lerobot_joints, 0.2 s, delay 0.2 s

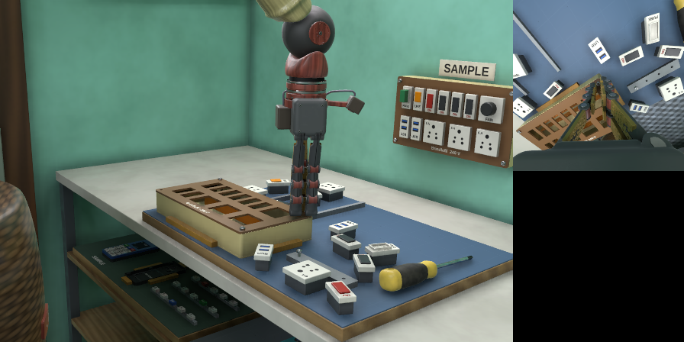R joints -8 19 33 87 0 41 -165, 610 78 84, 1 0 -100, -14 -99 0, 8. Torso joints 218. Camera 304 -818 380, 24 94 -25, 97 -24 2
{"j1.pos": -7.5, "j2.pos": 18.6, "j3.pos": 33.2, "j4.pos": 86.7, "j5.pos": 0.0, "j6.pos": 40.9, "j7.pos": -164.7, "grip.pos": 6, "t1.pos": 217.5}

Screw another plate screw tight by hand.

{"j1.pos": -7.9, "j2.pos": 19.1, "j3.pos": 33.0, "j4.pos": 86.2, "j5.pos": 0.1, "j6.pos": 41.0, "j7.pos": -121.0, "grip.pos": 4, "t1.pos": 217.5}
